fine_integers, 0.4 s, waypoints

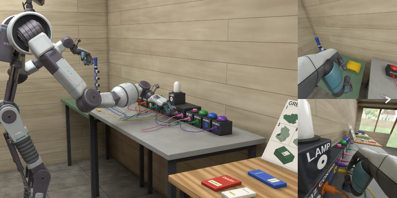R 830 -342 32, 44 -20 -87, -5 -98 20, 10, tips 24 37 133, 26 79 135, 9 55 92. L 595 500 301, 30 -36 -88, -76 -64 0, 10, tips 24 -37 133, 26 -80 135, 9 -54 93. Base. Camera -360 -2345 553, 45 87 -17, 89 -46 -1
82974,-34188,3236,28551,33,6737,976,2444,3686,13309,2629,7941,13520,886,5463,9206,59452,50008,30114,25992,-12084,6453,984,2415,-3679,13340,2597,-7984,13509,868,-5420,9281,0,0,0

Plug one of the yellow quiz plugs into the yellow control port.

82486,-34291,3111,28555,25,6728,981,2450,3741,13310,2625,7898,13524,887,5461,9244,59479,50042,30126,26012,-12072,6437,974,2410,-3614,13338,2593,-8038,13542,797,-5473,9248,7,-6,-2
